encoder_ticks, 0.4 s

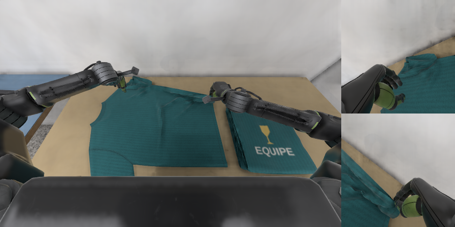R joints 59 61 -78 125 15 -67 78, 499 -221 85, 32 -1 -95, 95 0 32, 0, tips 15 50 120, 19 59 126, 3 57 126, -12 51 122, -28 53 109. L joints 74 53 -82 109 38 -79 79, 543 253 99, 8 3 -100, -95 -32 -9, 18, tips 15 -30 124, 21 -63 125, 4 -64 125, -12 -65 121, -27 -66 109. Torso joints 392. Base. Head 0 57. Camera 92 0 547, 54 0 -84, 0 -100 0
2720,2739,1159,3472,2219,1289,2931,0,15,50,120,19,59,126,3,57,126,-12,51,122,-28,53,109,2887,2648,1120,3289,2482,1154,2945,18,15,-30,124,21,-63,125,4,-64,125,-12,-65,121,-27,-66,109,392,0,0,2048,2048,2701

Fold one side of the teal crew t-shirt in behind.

2746,2720,1168,3432,2278,1294,2893,0,21,76,104,19,36,115,5,45,120,-12,51,122,-28,53,109,2903,2555,1138,3144,2489,1076,2997,29,15,-25,124,21,-69,125,4,-68,125,-12,-69,121,-27,-72,109,392,0,0,2048,2048,2701
